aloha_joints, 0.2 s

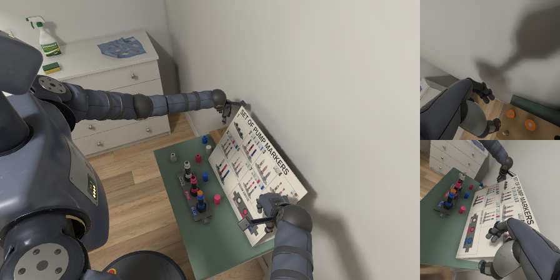R joints 76 52 -93 99 97 -44 -31, 520 -157 202, 0 0 -100, 34 94 0, 45, tips 15 16 124, 23 77 125, 6 77 125, -10 40 66, -22 40 60. L joints 46 25 -35 46 8 -63 65, 682 414 67, -1 0 -100, -64 -77 1, 39, tips 15 -20 124, 24 -73 125, 7 -74 126, -10 -40 66, -21 -39 59. Torso joints 823. Camera 243 -423 929, 26 63 -73, 91 -41 -3
[0.798, 0.434, -0.605, 0.796, 0.135, -1.100, 1.136, 0.40, 0.015, -0.020, 0.124, 0.024, -0.073, 0.125, 0.007, -0.074, 0.126, -0.010, -0.040, 0.066, -0.021, -0.039, 0.059, 1.318, 0.909, -1.615, 1.730, 1.695, -0.771, -0.543, 0.47, 0.015, 0.016, 0.124, 0.023, 0.077, 0.125, 0.006, 0.077, 0.125, -0.010, 0.040, 0.066, -0.022, 0.040, 0.060, 0.823]

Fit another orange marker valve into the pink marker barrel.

[0.821, 0.376, -0.622, 0.737, 0.098, -1.078, 1.166, 0.40, 0.015, -0.020, 0.125, 0.024, -0.073, 0.125, 0.007, -0.074, 0.126, -0.010, -0.040, 0.066, -0.021, -0.039, 0.060, 1.319, 0.908, -1.615, 1.730, 1.694, -0.771, -0.541, 0.47, 0.015, 0.016, 0.124, 0.024, 0.076, 0.125, 0.006, 0.077, 0.125, -0.010, 0.040, 0.065, -0.021, 0.039, 0.059, 0.823]
